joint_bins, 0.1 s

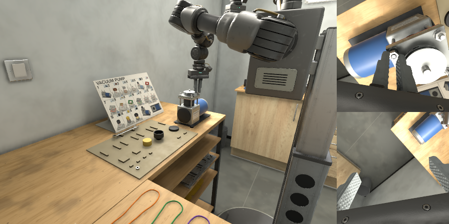R joints 169 38 -125 120 -83 60 -172, 338 -302 532, 0 0 -100, 53 85 1, 110. L joints 107 -14 -109 89 -68 17 154, 443 -85 195, 0 0 -100, 63 78 0, 12. Torso joints 822. Base. Camera -8 886 444, 53 -78 -34, -83 -56 0

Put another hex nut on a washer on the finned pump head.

128 128 128 128 128 128 128 255 131 127 124 129 134 131 90 19 128 128 128 128
